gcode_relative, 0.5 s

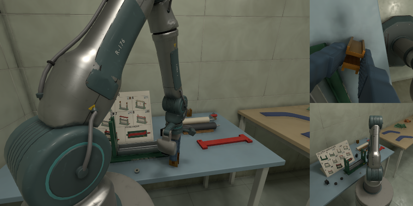R 363 -210 51, 0 0 -100, -95 32 0, 25. Base. Camera -156 -179 481, 94 8 -33, 8 -100 -2

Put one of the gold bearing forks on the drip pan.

G91 G1 X-5.1 Y32.1 Z64.1 A0.1 B0.2 C-7.6 S1.4
